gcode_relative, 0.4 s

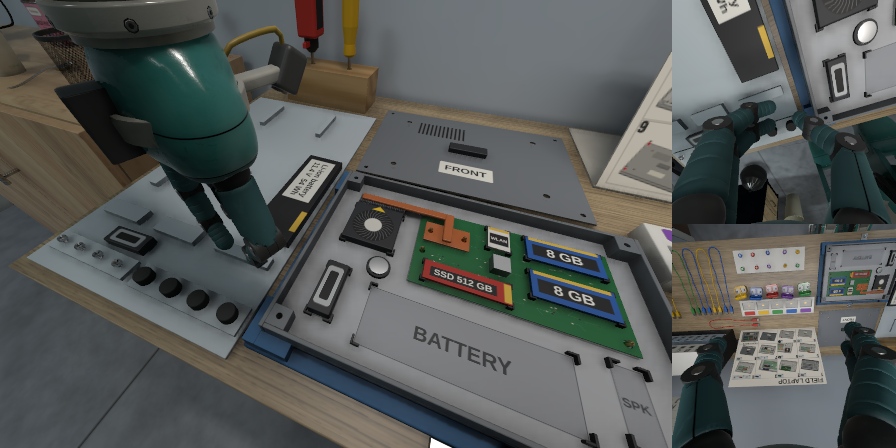R 397 -387 485, 0 0 -100, 0 100 0, 126, tips 0 -75 146, 12 74 147, -12 74 147. L 271 153 65, 0 1 -100, -39 -92 0, 18, tips 0 18 146, 12 -17 147, -12 -17 147. Base. Head 22 49. Camera 178 29 236, 61 24 -75, 37 -93 0

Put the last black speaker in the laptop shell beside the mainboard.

T2 G91 G1 X-3.2 Y19.3 Z-0.4 A-0.5 B0.2 C-9.9 S18.1
